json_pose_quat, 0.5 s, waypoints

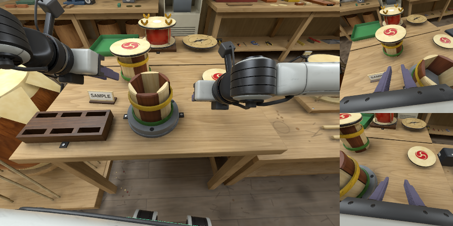R 506 -78 81, 65 12 -75, 12 -99 -6, 55. L 501 244 156, 71 -8 -70, -5 -100 5, 34. Base. Head 6 49. Camera 147 8 403, 65 6 -76, 10 -100 0
{"right": {"position": [0.506, -0.078, 0.081], "rotation": [0.046, -0.935, -0.044, -0.349], "gripper": 0.055}, "left": {"position": [0.501, 0.244, 0.156], "rotation": [0.035, 0.921, -0.015, 0.387], "gripper": 0.034}, "base": [0.000, 0.000, 0.000], "head": [0.098, 0.859]}

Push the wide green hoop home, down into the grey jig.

{"right": {"position": [0.557, -0.138, 0.098], "rotation": [0.032, -0.933, -0.051, -0.355], "gripper": 0.046}, "left": {"position": [0.486, 0.146, 0.208], "rotation": [0.060, 0.890, -0.099, 0.441], "gripper": 0.036}}
